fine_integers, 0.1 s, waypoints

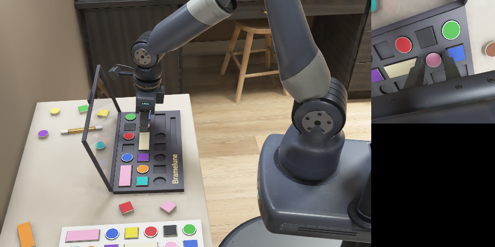R 483 -64 24, 12 2 -99, 16 -99 0, 33. Base. Camera 252 829 781, 10 -76 -64, -99 -13 -1
48333,-6362,2415,-31154,-2558,-1879,3327,0,0,0

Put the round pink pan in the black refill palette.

48323,-6360,2512,-31148,-2620,-1844,2791,-28,-4,1
